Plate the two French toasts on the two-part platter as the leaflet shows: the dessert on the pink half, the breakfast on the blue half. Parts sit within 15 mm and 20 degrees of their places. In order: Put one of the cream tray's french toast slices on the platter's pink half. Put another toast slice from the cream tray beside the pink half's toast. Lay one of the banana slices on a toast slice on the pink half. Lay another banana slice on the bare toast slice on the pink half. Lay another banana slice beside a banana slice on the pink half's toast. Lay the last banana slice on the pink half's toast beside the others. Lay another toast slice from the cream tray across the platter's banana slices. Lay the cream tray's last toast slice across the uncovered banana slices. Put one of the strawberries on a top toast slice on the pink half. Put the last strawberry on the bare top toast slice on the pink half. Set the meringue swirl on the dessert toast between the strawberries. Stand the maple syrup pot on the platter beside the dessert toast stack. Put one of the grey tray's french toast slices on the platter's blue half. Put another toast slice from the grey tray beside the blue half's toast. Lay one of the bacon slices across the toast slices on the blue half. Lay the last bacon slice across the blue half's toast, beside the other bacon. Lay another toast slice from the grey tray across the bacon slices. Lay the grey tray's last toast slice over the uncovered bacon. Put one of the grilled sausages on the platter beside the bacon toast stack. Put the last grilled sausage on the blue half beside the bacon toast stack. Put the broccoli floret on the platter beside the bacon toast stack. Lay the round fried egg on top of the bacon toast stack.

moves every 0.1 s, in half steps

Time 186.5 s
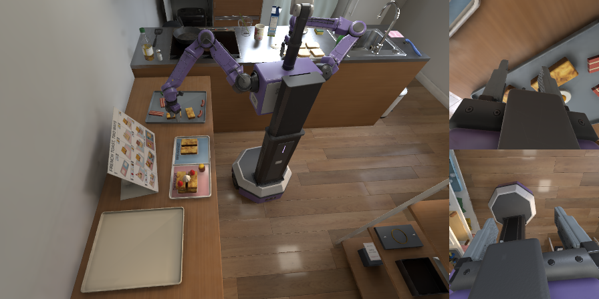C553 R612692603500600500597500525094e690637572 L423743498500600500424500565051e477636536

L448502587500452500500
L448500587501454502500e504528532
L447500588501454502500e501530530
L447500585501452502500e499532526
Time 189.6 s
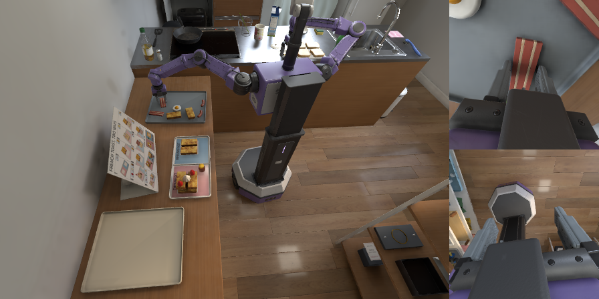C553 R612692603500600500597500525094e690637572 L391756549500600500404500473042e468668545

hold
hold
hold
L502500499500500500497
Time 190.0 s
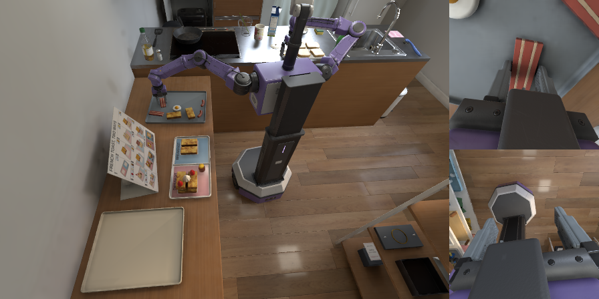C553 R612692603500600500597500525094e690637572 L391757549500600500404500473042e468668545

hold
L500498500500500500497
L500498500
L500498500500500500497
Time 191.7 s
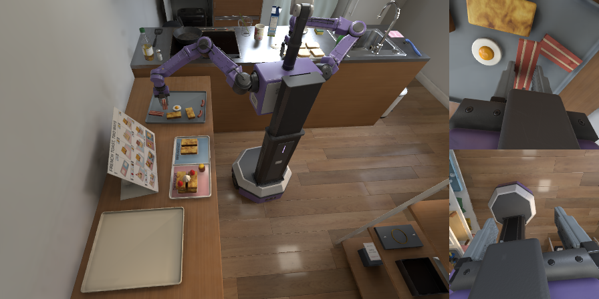C553 R612692603500600500597500525094e690637572 L402742526500600501403500477030e475649545

L572496364499508498500
L572496364499508498500e498466473
L572498364499508498500e495474471
L570498365499508498500e490478467
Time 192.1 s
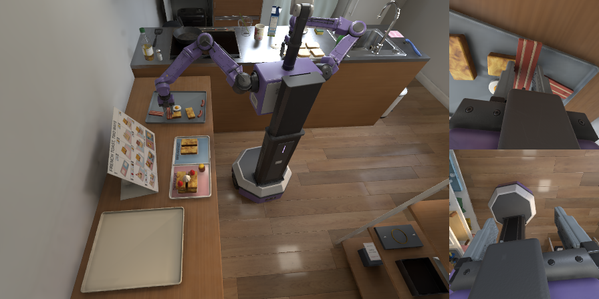C553 R612692603500600500597500525094e690637572 L414742504500600501402500482031e475642541

L569498366e486480460
L569496366498508501500e480484454
L570498365498508501500e477488451
L570496365500508500500e474492446
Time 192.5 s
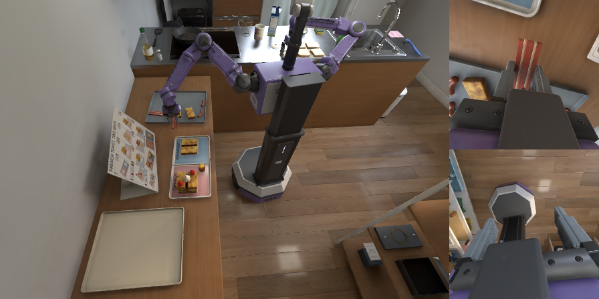C553 R612692603500600500597500525094e690637572 L425741483500600501401500486031e472639533

L570498365499508498500
L570498368499508498500
L564498378
L557498391498506501500
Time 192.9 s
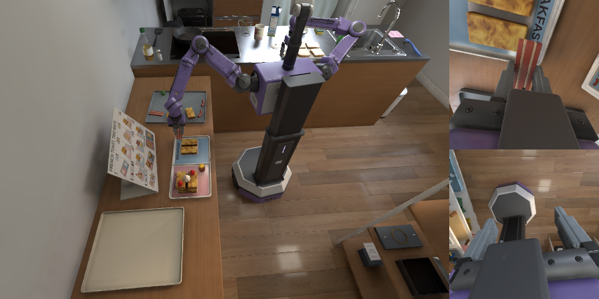C553 R612692603500600500597500525094e690637572 L436741461500600501400500490031e467639523

L546498411
L534498434499504498500
L521498460499502498500
hold
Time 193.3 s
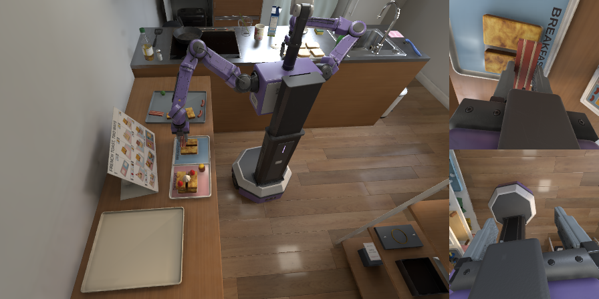C553 R612692603500600500597500525094e690637572 L442741449500600501400500493031e465640515

hold
hold
hold
L500516500e493512500
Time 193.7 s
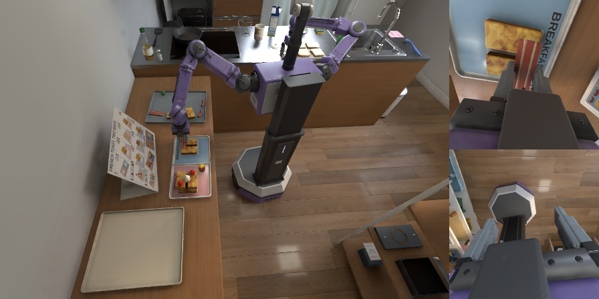C553 R612692603500600500597500525094e690637572 L443740448500600500400500493031e464640515

L500534500499502503500
L500544500
L500544500
L500538500
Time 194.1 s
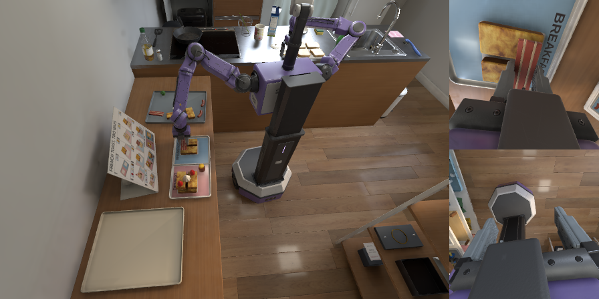C553 R612692603500600500597500525094e690637572 L442747448500600500400500494031e463643513

L500530500500500500500
L500520500
L501512502
L501506502
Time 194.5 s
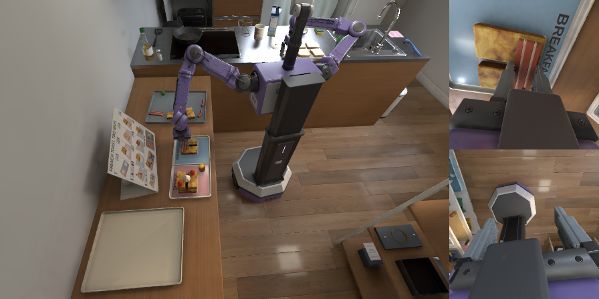C553 R612692603500600500597500525094e690637572 L442751448500600500400500494031e461644512

hold
hold
L502500499
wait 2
L500500500500500500513
hold
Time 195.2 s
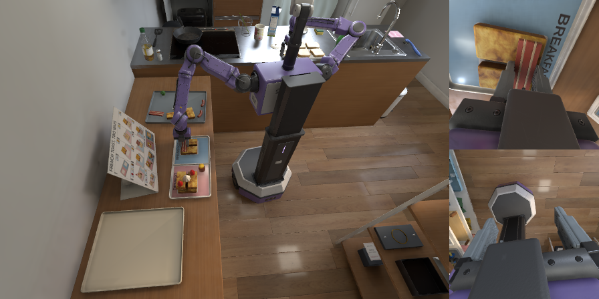C553 R612692603500600500597500525094e690637572 L443751448500600500400500494039e461644512

hold
hold
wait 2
L500482500
L498464501
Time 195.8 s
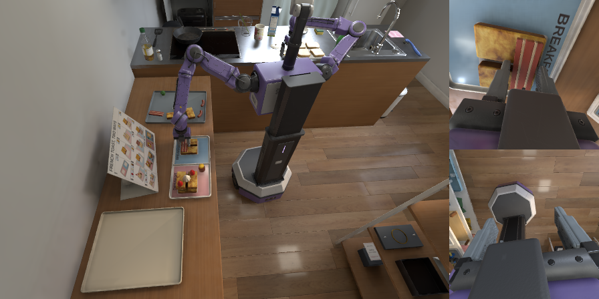C553 R612692603500600500597500525094e690637572 L442750448500600500400500494044e461644512

L491448512499508498500
L480444525499518498505
L467454542500530500500
L454470556500540500500
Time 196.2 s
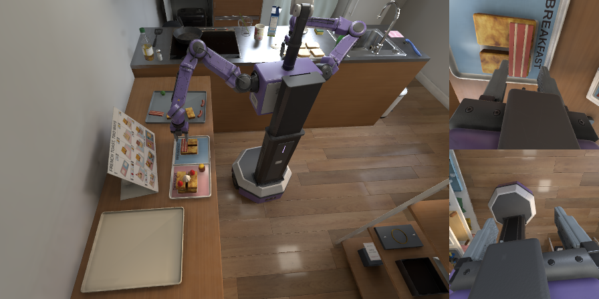C553 R612692603500600500597500525094e690637572 L439741452500600500400500504049e465640517

L448486567502546499500e516492537
L446496570502550499500e514498536
L444500571500550500500
L444502571500550500500
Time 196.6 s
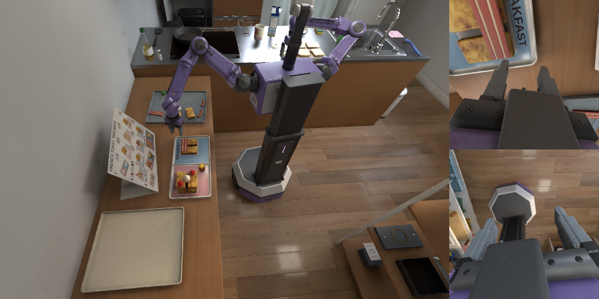C553 R612692603500600500597500525094e690637572 L430741464500600500405500531049e467639522

L444504571500550500500
L444504571500550500500
L444504571500550500500
L444504571500550500500
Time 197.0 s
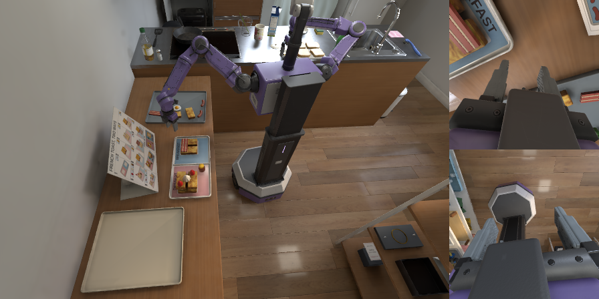C553 R612692603500600500597500525094e690637572 L421741475500600499418501557049e469640526

L444502571501550502500e501510518
L444502571501550502500
L444504571500550500500
L444504571500550500500
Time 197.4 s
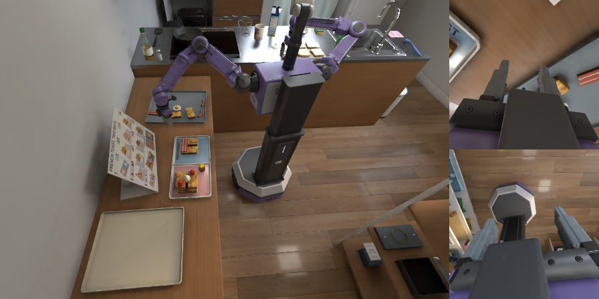C553 R612692603500600500597500525094e690637572 L412742487500600499437501578049e469641529

L443504570502550499500
L443504570502550499500
L445504569501550502500
L444504571501550502500e492524509
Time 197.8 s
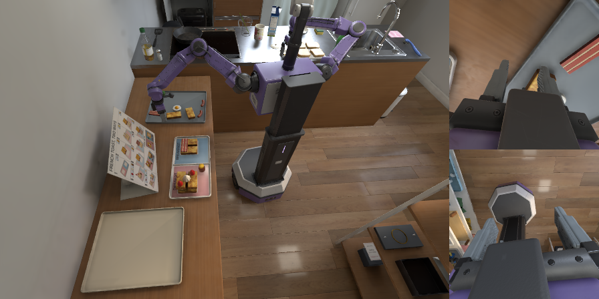C553 R612692603500600500597500525094e690637572 L403743498500600500461500592049e467644530

L444504571501550502500
L444504571500550500500
L444504571500550500500
L446506570500550500500
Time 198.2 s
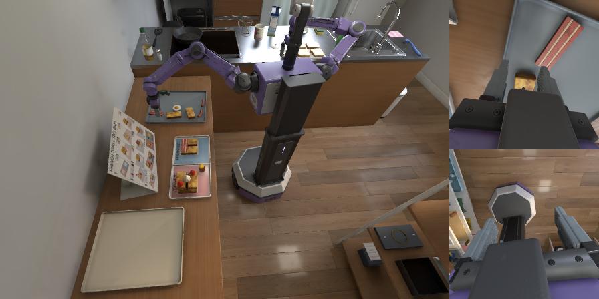C553 R612692603500600500597500525094e690637572 L394743510500600499489501599049e465649530

L449524564501546502500
L455542558501540502500
L462550547501532502500
L472544535501524502500
